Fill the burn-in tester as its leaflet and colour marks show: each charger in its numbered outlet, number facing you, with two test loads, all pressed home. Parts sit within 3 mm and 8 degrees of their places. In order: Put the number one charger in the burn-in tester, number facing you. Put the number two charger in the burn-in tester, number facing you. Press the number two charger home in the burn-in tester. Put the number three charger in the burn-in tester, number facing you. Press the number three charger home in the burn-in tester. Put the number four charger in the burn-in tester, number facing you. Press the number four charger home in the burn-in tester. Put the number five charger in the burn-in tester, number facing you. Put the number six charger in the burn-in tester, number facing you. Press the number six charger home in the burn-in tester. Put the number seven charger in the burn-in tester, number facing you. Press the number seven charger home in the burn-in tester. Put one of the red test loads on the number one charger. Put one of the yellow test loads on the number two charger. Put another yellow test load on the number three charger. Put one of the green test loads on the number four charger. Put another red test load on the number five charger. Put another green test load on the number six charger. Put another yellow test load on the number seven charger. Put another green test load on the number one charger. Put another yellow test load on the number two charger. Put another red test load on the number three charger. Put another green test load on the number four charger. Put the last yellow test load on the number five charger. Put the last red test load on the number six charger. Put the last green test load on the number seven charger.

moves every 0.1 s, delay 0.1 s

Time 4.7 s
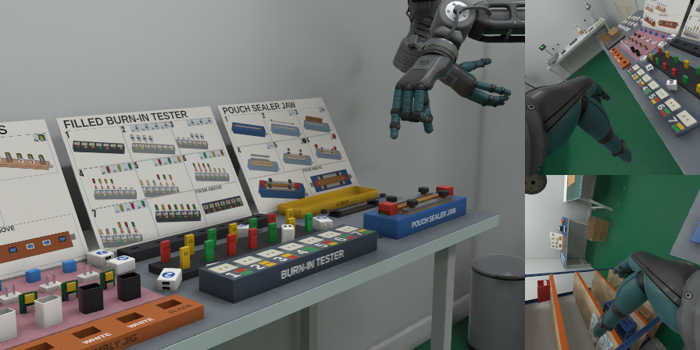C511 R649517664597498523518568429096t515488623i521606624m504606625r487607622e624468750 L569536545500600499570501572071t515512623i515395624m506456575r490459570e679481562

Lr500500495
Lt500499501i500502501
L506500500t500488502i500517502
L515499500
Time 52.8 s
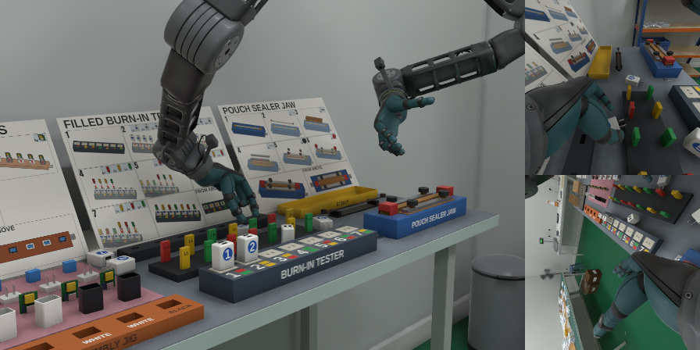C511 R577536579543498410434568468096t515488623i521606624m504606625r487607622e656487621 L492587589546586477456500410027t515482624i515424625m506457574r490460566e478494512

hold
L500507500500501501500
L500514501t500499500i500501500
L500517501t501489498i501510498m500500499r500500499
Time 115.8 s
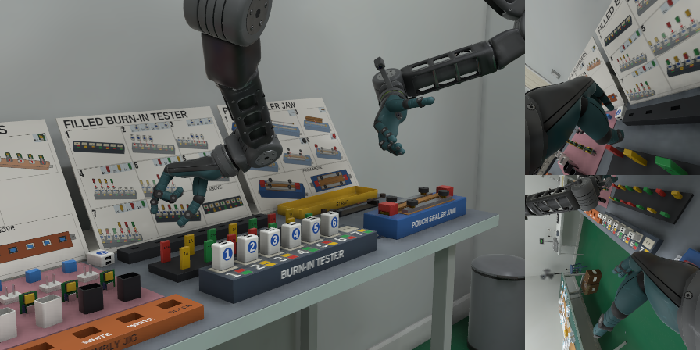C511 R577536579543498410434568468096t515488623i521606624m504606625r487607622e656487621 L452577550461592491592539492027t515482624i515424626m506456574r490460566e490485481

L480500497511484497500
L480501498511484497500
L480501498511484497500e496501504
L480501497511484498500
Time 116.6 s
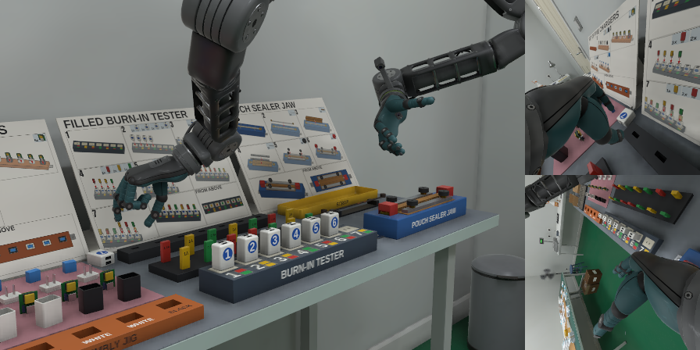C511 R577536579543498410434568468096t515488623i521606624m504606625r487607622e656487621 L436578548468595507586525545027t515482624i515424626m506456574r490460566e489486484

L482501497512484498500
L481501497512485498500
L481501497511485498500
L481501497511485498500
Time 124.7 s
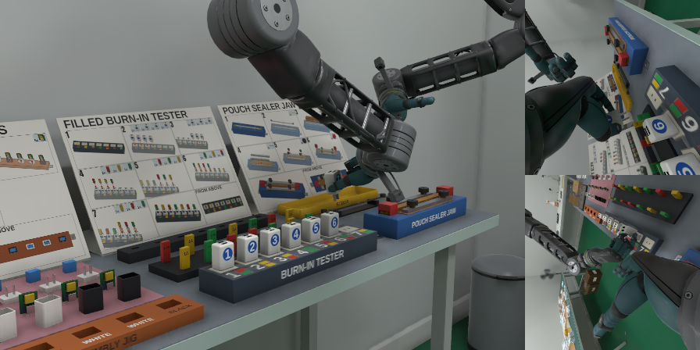C511 R577536579543498410434568468096t515488623i521606624m504606625r487607622e656487621 L542568569432544558436502423012t515471623i515432624m506455563r490456555e499492482

L511532501501508506500
L505533501
L500526500
L499514500
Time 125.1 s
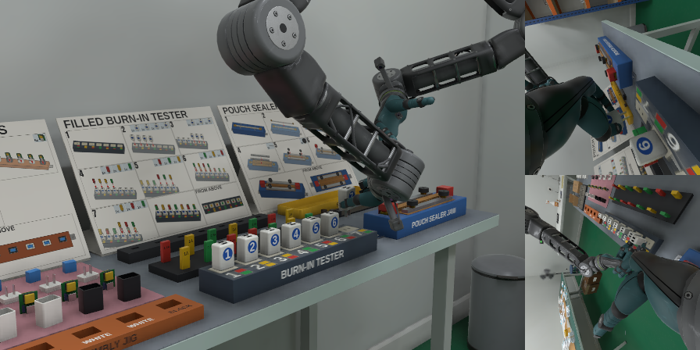C511 R577536579543498410434568468096t515488623i521606624m504606625r487607622e656487621 L545580570434540563431499428012t516471623i515432624m506455563r490456555e502498488

hold
hold
hold
L499502498497504504500
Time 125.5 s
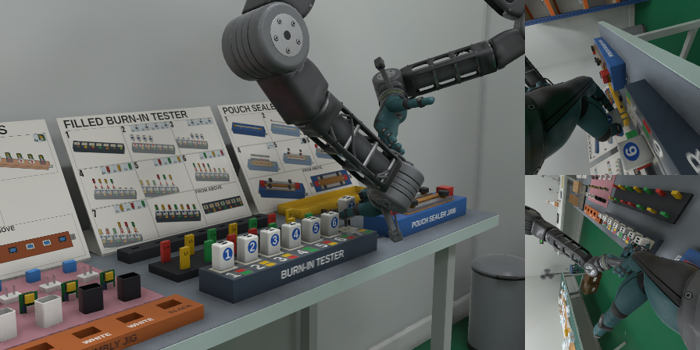C511 R577536579543498410434568468096t515488623i521606624m504606625r487607622e656487621 L545581570434540563431499428012t516471623i515432624m506455563r490456555e503498489

L500503496494507508500
L499502496495506506500
hold
hold
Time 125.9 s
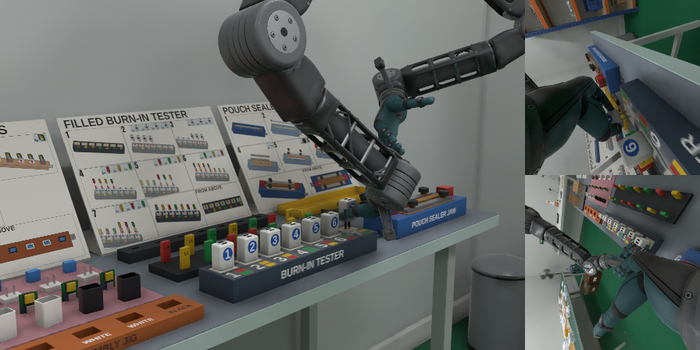C511 R577536579543498410434568468096t515488623i521606624m504606625r487607622e656487621 L545582569436539566426489434013t516471623i515431625m506455563r490456555e501497488

hold
L500500500500500501500
L499500500499500501500
L500501500
L500502499
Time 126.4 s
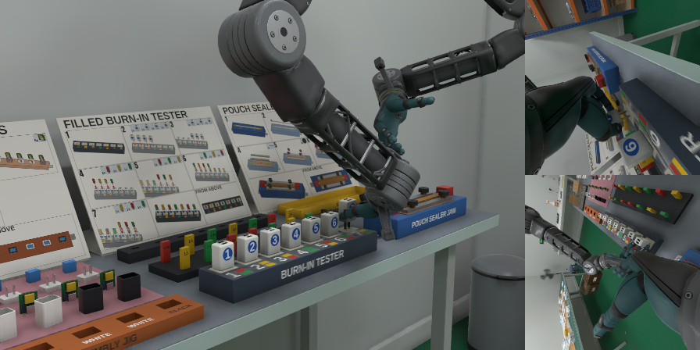C511 R577536579543498410434568468096t515488623i521606624m504606625r487607622e656487621 L545582569435539566426488434013t516471623i515431625m506455563r490456555e501497488

L500503499
L500503500
L500503500500500500500
hold
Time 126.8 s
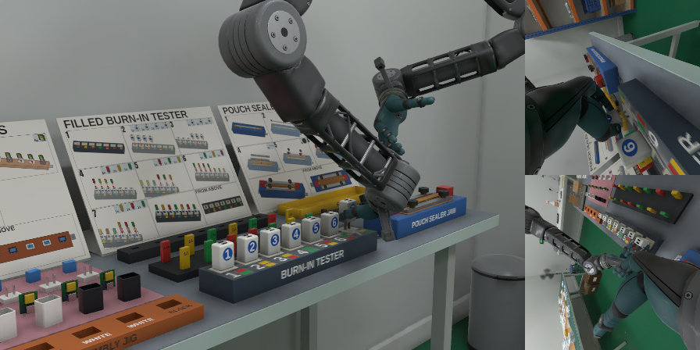C511 R577536579543498410434568468096t515488623i521606624m504606625r487607622e656487621 L545583569435538566426488434013t514471623i514430625m506455563r490456555e502497488

hold
Lt507461481i509546476
hold
L499500500
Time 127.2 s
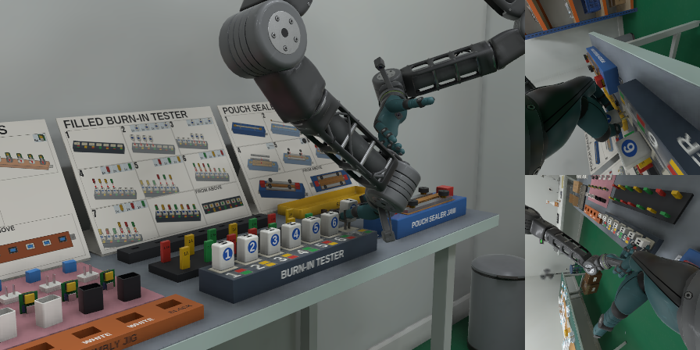C511 R577536579543498410434568468096t515488623i521606624m504606625r487607622e656487621 L545583569435538566426488434013t513471623i515430625m506455563r490456555e502497488

L499497500
hold
hold
hold
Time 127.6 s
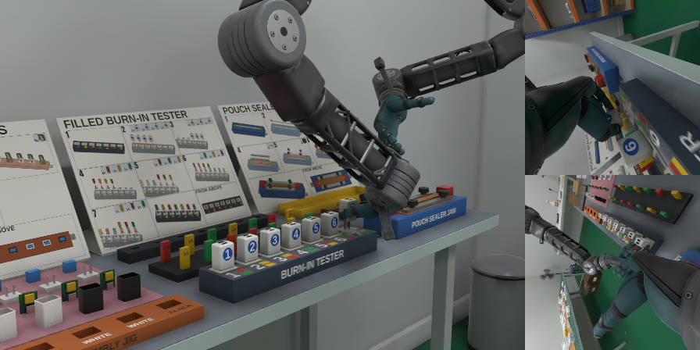C511 R577536579543498410434568468096t515488623i521606624m504606625r487607622e656487621 L545582569435539566426488434013t514471623i515430625m506455563r490456555e501497488

L499499499502499498500
L499499499503499496500
L499499499502499497500
hold
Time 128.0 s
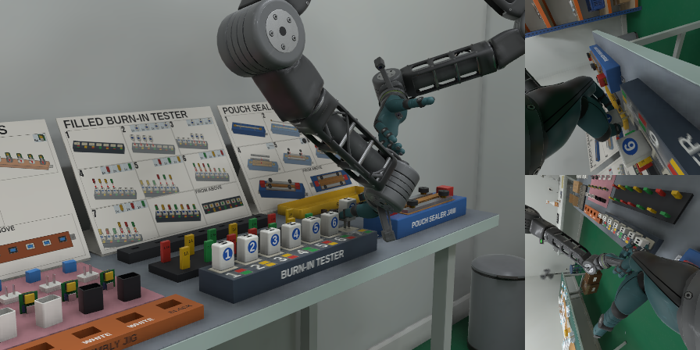C511 R577536579543498410434568468096t515488623i521606624m504606625r487607622e656487621 L544582568436539566426493433013t514471623i515430625m506455563r490456555e501497488

hold
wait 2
L501501500
L501502500
L500503501
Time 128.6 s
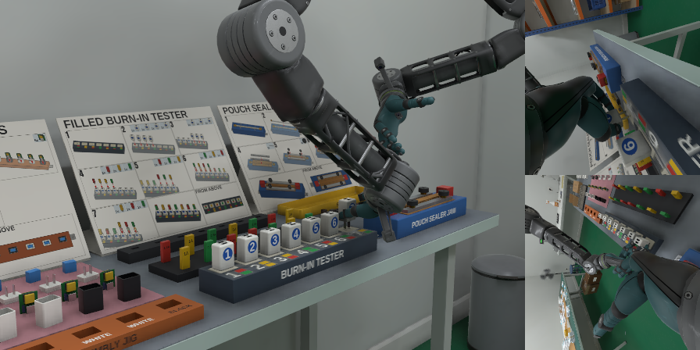C511 R577536579543498410434568468096t515488623i521606624m504606625r487607622e656487621 L545582568436539566426493433013t514471623i515430625m506455563r490456555e501497488

L500503500
L500503500
hold
hold
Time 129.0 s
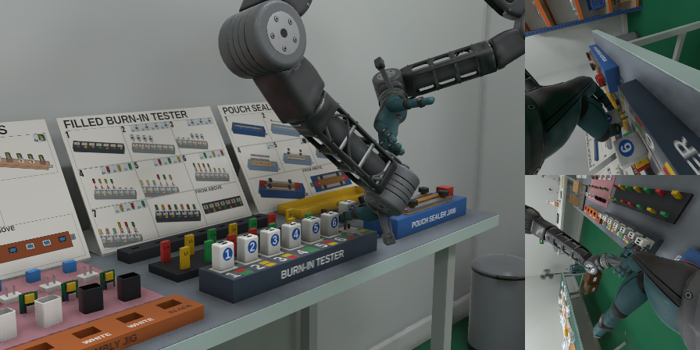C511 R577536579543498410434568468096t515488623i521606624m504606625r487607622e656487621 L545584568436539566426493433013t514471623i515430625m506455563r490456555e501498488

hold
L500503500499500500500
L500507500
L500509499t508461481
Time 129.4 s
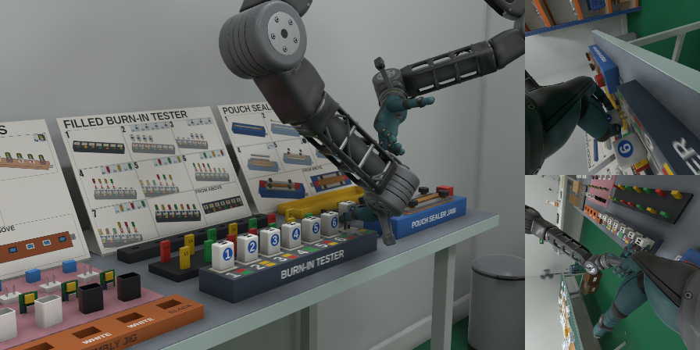C511 R577536579543498410434568468096t515488623i521606624m504606625r487607622e656487621 L545585568436540566426492433013t513471623i515430625m506455563r490456555e502498489

L500509498
L500508499
L500508500
L498508500
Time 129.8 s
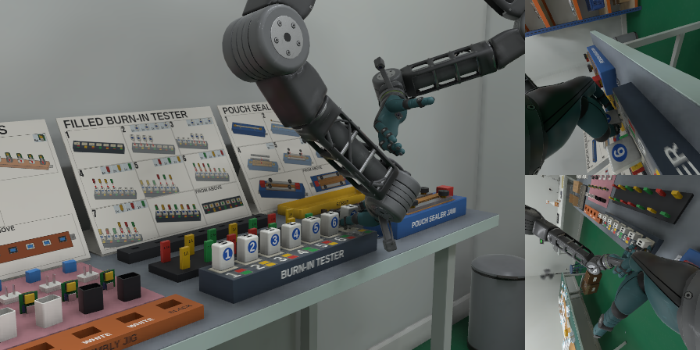C511 R577536579543498410434568468096t515488623i521606624m504606625r487607622e656487621 L545587568436539566427493433013t511471623i514430625m506455563r490456555e503499490

L497508499t509459480i509544478
L497508497
L497508496
L498508496
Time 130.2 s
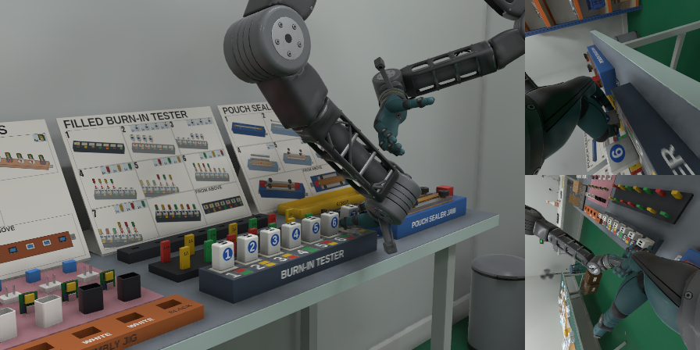C511 R577536579543498410434568468096t515488623i521606624m504606625r487607622e656487621 L545587568436539566427494432013t509470623i514429625m506455563r490456555e503499490

L500508497
hold
L499506499
L498502500
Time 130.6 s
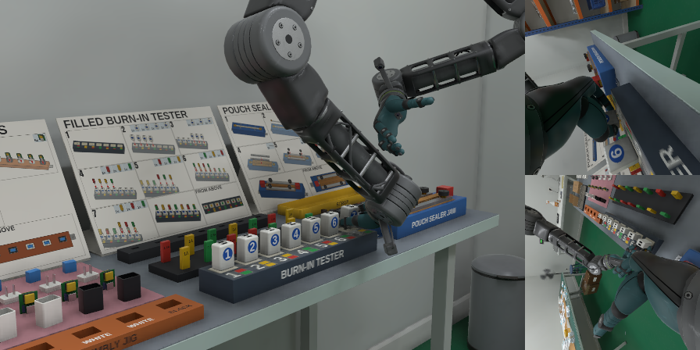C511 R577536579543498410434568468096t515488623i521606624m504606625r487607622e656487621 L545587568436539566427494432013t508470623i514429625m506455563r490456555e503499490

L498499502
L498499502
hold
hold
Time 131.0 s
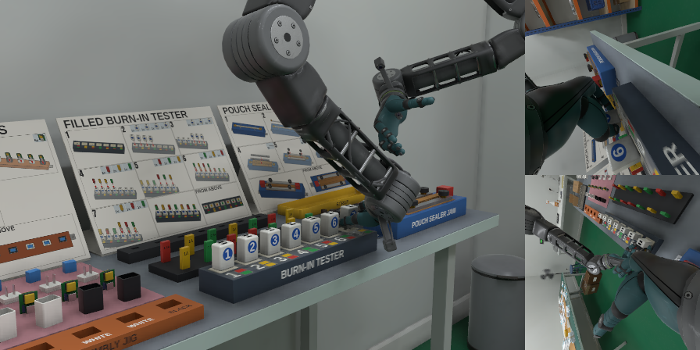C511 R577536579543498410434568468096t515488623i521606624m504606625r487607622e656487621 L545586568436540566427493433013t511470623i514429625m506455563r490456555e503499489

hold
L499500501
Lt506469487i507536486
Lt502489497i502513497
L500501502t500501500i500499500
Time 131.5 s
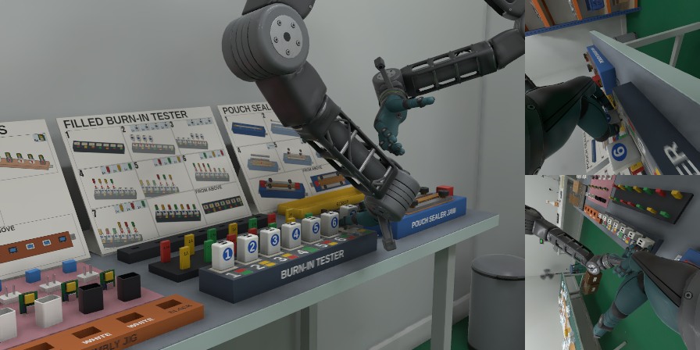C511 R577536579543498410434568468096t515488623i521606624m504606625r487607622e656487621 L545586568436540566426492433013t511471623i514429625m506455563r490456555e503499489

Lt500503500i500496500
Lt500502500i500496500
L501500501i500497500
L501499501i500499500
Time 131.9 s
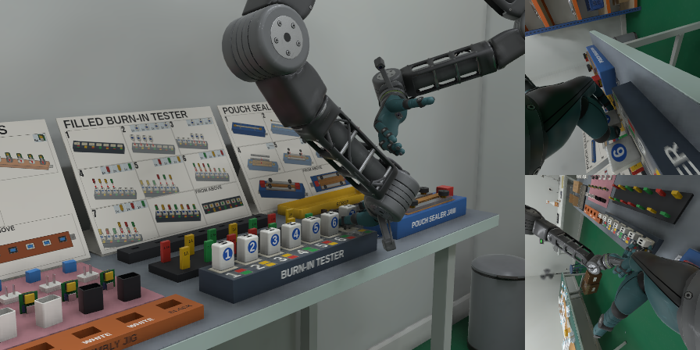C511 R577536579543498410434568468096t515488623i521606624m504606625r487607622e656487621 L545586569436540565427492433019t511475623i514425625m506455563r490456555e503499490

L501493500t500500499i500504500
L500486500t500500499i500504500
L500480500
L501478500
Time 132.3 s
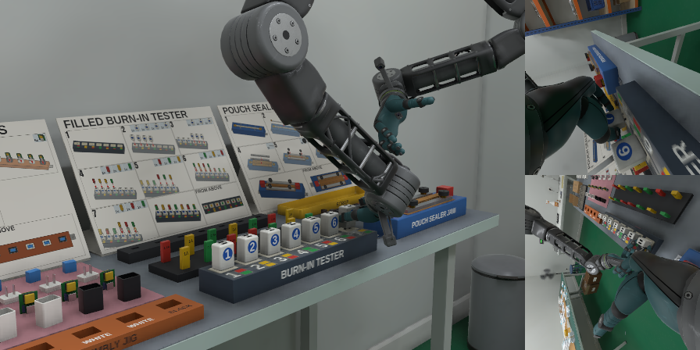C511 R577536579543498410434568468096t515488623i521606624m504606625r487607622e656487621 L545583569436540565426492433019t511475623i514428625m506455563r490456555e501497487

L501480500
L501484499
L500491499t500502501m500500501r500501501
Lt502504501i501499500m500501505r500502505
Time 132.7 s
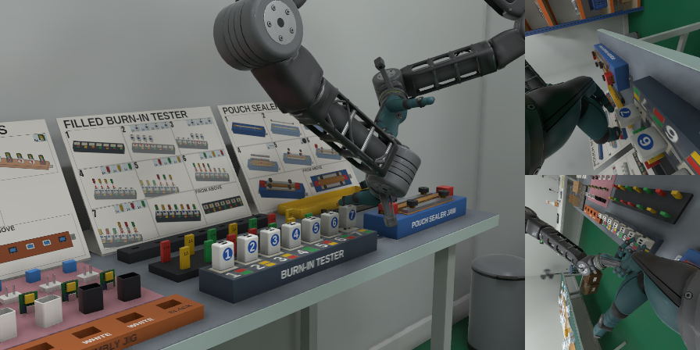C511 R577536579543498410434568468096t515488623i521606624m504606625r487607622e656487621 L545575569436540565426492433018t511475623i514429625m506455563r490456555e500493484

Lt503504501m500502507r500503506
Lt504496501i501504501m500501510r500502509
Lt502489501i500510501
Li500511501m500500505
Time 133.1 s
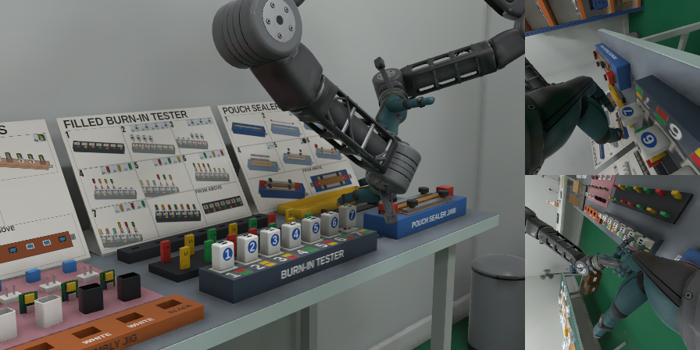C511 R577536579543498410434568468096t515488623i521606624m504606625r487607622e656487621 L545575569436540566426492433015t515474624i515432626m506456572r490460564e500493484

Lt501489500i501512500
Lt500496500
Lt500496500
Lt500498499i501505498
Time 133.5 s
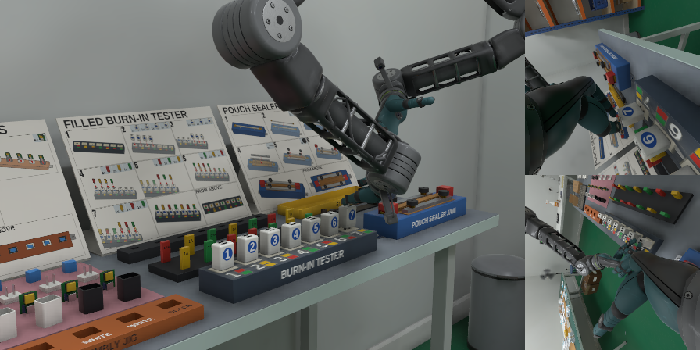C511 R577536579543498410434568468096t515488623i521606624m504606625r487607622e656487621 L545575569436540566426492433001t515466624i516443626m506457574r490460566e500494484

Lt501491497i502510496m500500498r500500498
L500501500t500499500i500499500m499500500r500500501
L499505500r500500501e499503504
L499508499m500500501e499505506
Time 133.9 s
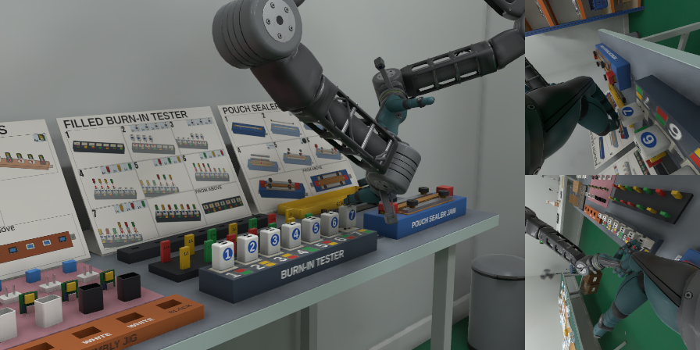C511 R577536579543498410434568468096t515488623i521606624m504606625r487607622e656487621 L545575569436540566426492433000t516462623i517447624m506457574r490460565e500494484

L498510499
L497511497
L497512497i500498501
L498509497i500498501
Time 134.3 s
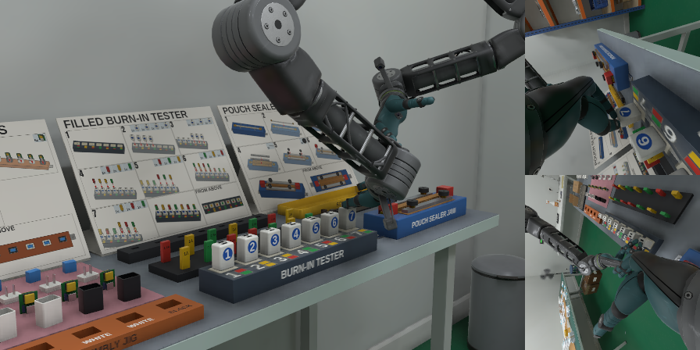C511 R577536579543498410434568468096t515488623i521606624m504606625r487607622e656487621 L545577568436539566426493433000t515463624i516445625m506457574r490460566e499495486

hold
Li499497501
L498506500i499496501
L498502501
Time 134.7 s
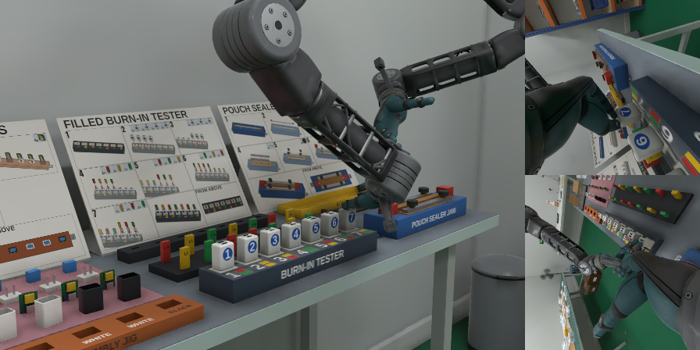C511 R577536579543498410434568468096t515488623i521606624m504606625r487607622e656487621 L545577568436538566426493433000t515464624i516445625m506457574r490460566e499495486

L498499502
L498497503
L499497503i500496501
Li500499500
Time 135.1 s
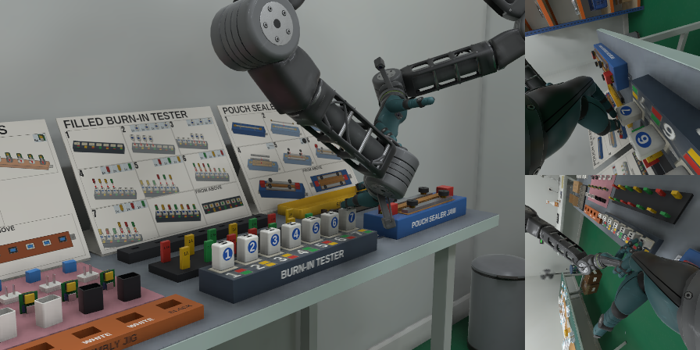C511 R577536579543498410434568468096t515488623i521606624m504606625r487607622e656487621 L544576569436540566426492433000t515464624i516441626m506457574r490460566e499494485

L500499500i500502499
hold
L500499500t500506500i499496500
L500494500t500511500i499490500
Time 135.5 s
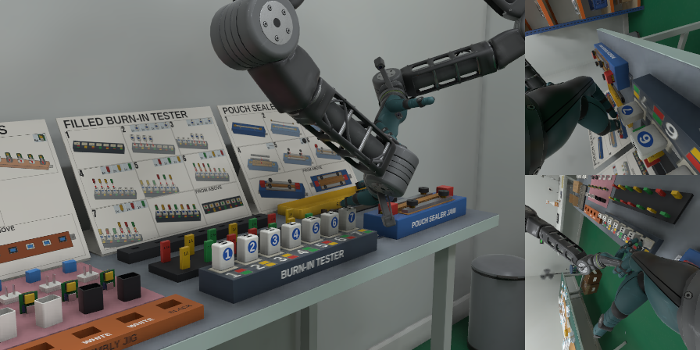C511 R577536579543498410434568468096t515488623i521606624m504606625r487607622e656487621 L544576569436540566426492433000t515464624i516442625m506456574r490460566e499494485

L500487500t500510500
L499481500
L500478500
L500480500
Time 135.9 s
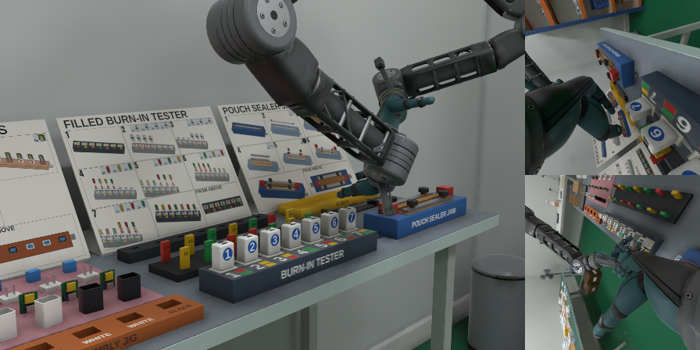C511 R577536579543498410434568468096t515488623i521606624m504606625r487607622e656487621 L544569569436540565426492433014t515474624i515433625m506456574r490460566e497491482

L500485500
L499492500
hold
hold
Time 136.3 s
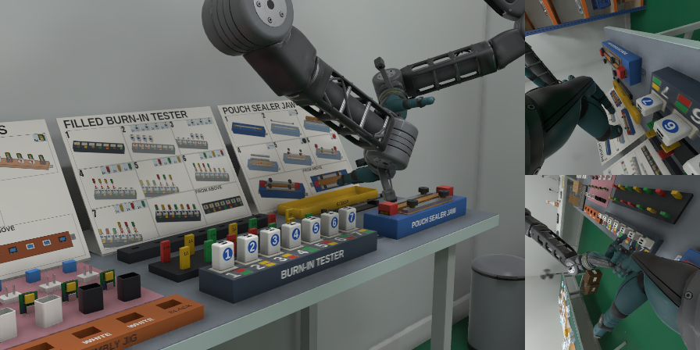C511 R577536579543498410434568468096t515488623i521606624m504606625r487607622e656487621 L544565569436540565426492433014t515474624i515433625m506456574r490460566e496489480

hold
B499497502
B497487507
B495473513
B492459520
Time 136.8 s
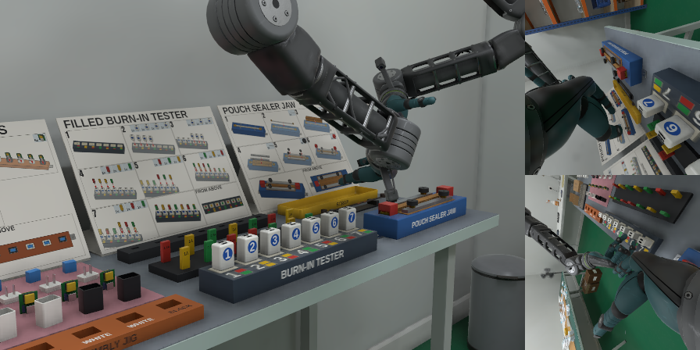C511 R582536584545498411435568466096t515488623i521606624m504606625r487607622e659487626 L549565573434540564428492431014t515474624i515433625m506456574r490460566e502489482

B488449526
B485442530
B484438531
B483439531
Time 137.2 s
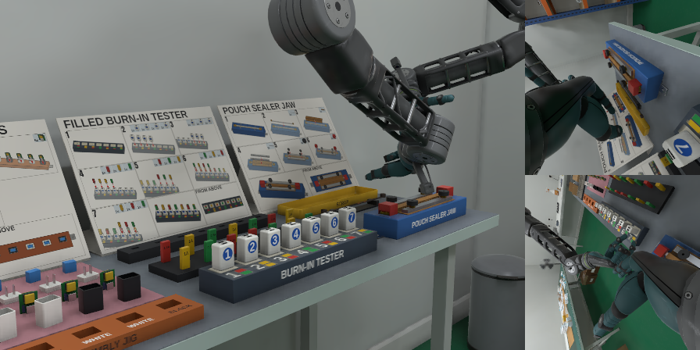C511 R599536603553498415438568461096t515488623i521606624m504606625r487607622e671487650 L568565589429540558434492425014t515474624i515433625m506456574r490460566e526489494

L500500501 B482444529
L500500498500499500500 B484452525
B487462520
B491475513
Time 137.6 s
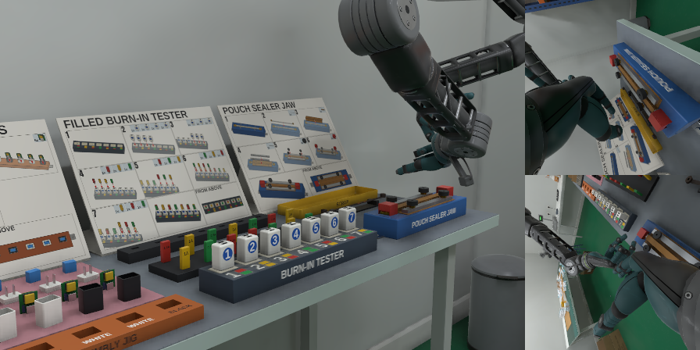C511 R613536619558499419441568457096t515488623i521606624m504606625r487607622e682487671 L583565602425540553440493420014t515474624i515433625m506456574r490460566e550489505

L499500498 B495489506
hold
hold
hold
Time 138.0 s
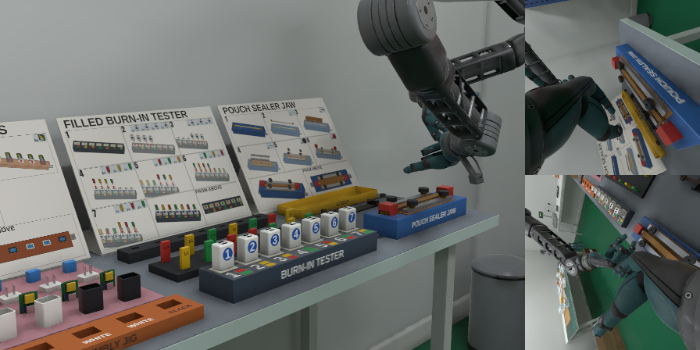C511 R614536619558498419441568456096t515488623i521606624m504606625r487607622e684487674 L583565602424540552441492420014t515474624i515433625m506456574r490460566e553489507

hold
hold
hold
hold
L498491499501499500500
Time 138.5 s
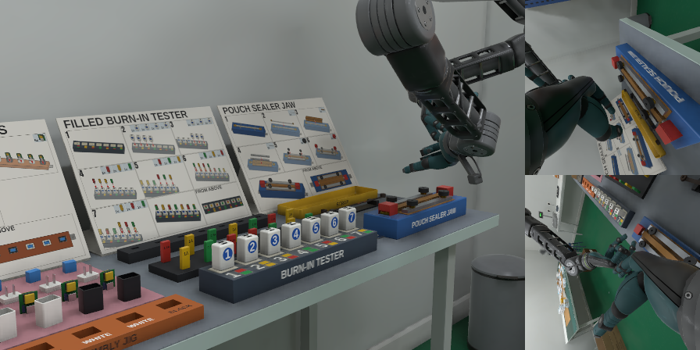C511 R614536619559498419441568456096t515488623i521606624m504606625r487607622e684487674 L584565603424540552441492420014t515474624i515433625m506456574r490460566e553489507

L495483497502497499500
L486488493504492496500
L477498489507487494500
L473504488508484494500
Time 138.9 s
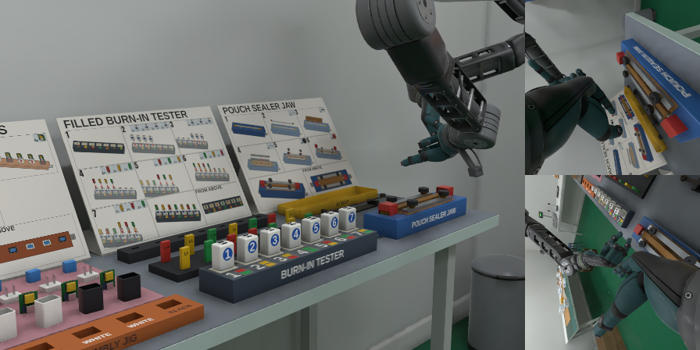C511 R614536619559498419441568456096t515488623i521606624m504606625r487607622e684487674 L580561600422541548447498415014t515474624i515433625m506456574r490460566e552486504

L473504487508483494500
L473504487508483494500
L472504486509483494500
L472504487509484494500
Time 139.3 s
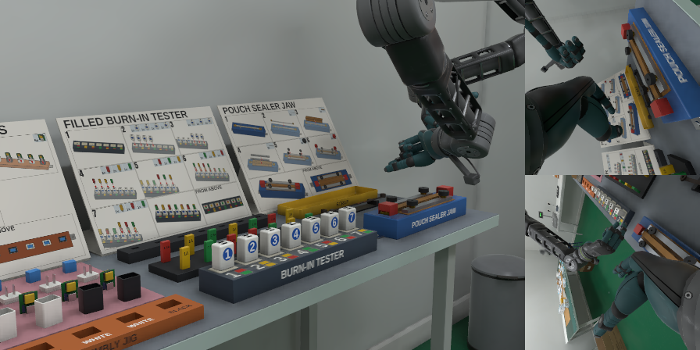C511 R614536619559498419441568456096t515488623i521606624m504606625r487607622e684487674 L568562594416543533469513406014t515474624i515433625m506456574r490460566e553485504

L472504487508484494500
L472504488508483494500
L472504487508483494500
L472504487509484493500
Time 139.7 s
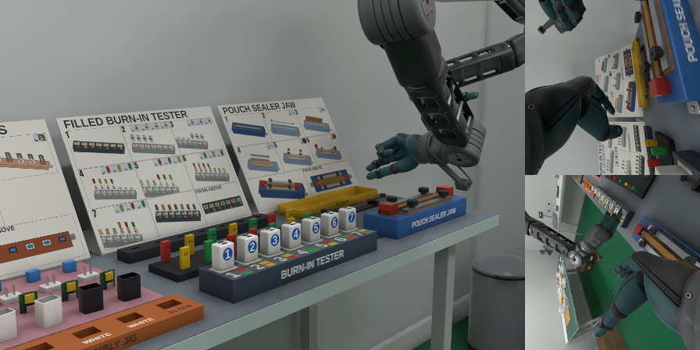C511 R614536619559498419441568456096t515488623i521606624m504606625r487607622e684487674 L555564588414548517497528404014t515474624i515433625m506456574r490460566e553485503

L471504487509484493500
L471504487508483494500
L472504487508483494500
L472503487508484494500
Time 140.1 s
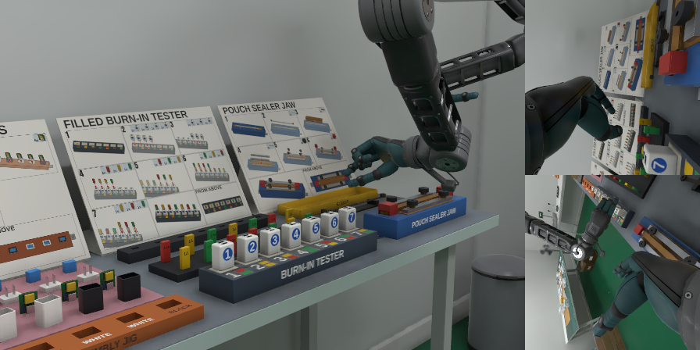C511 R614536619559498419441568456096t515488623i521606624m504606625r487607622e684487674 L543566582417555504522539411014t515474624i515433625m506456574r490460566e553485503

L471503486508484494500e495498500
L471503487508483493500e494498501
L471504487508483493500
L471503487508484494500
